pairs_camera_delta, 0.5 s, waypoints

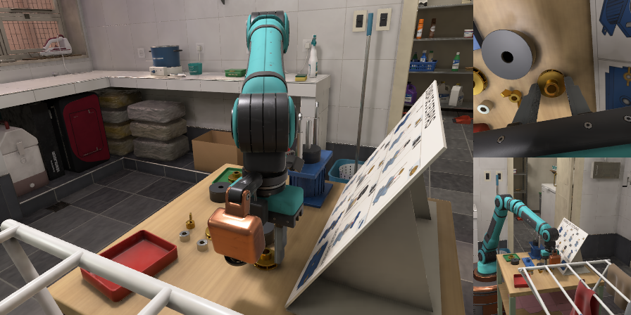R 50 158 543, 5 93 36, 88 14 -46, 37. Camera 1170, -5 -93 -36

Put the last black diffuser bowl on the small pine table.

position x=+18 y=-97 z=+12 rotation rx=+0.1 ry=+0.0 rz=+0.0 grip=+15
